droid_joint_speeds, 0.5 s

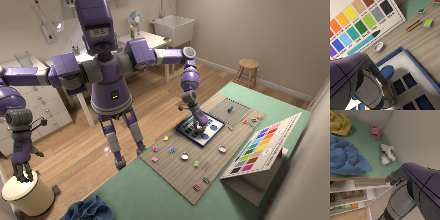R joints 85 116 -80 135 -123 52 -121, 312 -451 187, 0 0 -100, 91 -43 0, 96, tips 15 -12 123, 21 106 124, 4 106 125, -13 107 122. L joints 59 83 -74 117 29 -48 77, 411 378 32, -1 0 -100, -96 -28 1, 15, tips 15 -26 124, 15 -67 126, 7 -44 64, -11 -42 57. Torso joints 495. Base. Camera 967 -173 854, -66 37 -65, 51 86 -3

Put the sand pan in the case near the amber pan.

[0.00, 0.00, 0.00, 0.00, 0.00, 0.00, 0.00, 0.00, 0.000, 0.000, 0.000, 0.000, 0.000, 0.000, 0.000, 0.000, 0.000, 0.000, 0.000, 0.000, 0.00, 0.00, 0.00, 0.00, 0.00, 0.00, 0.00, 0.78, -0.002, 0.025, 0.003, -0.002, -0.021, 0.003, 0.000, 0.000, 0.000, 0.000, 0.000, 0.000, 0.000, 0.000, 0.000, 0.000]
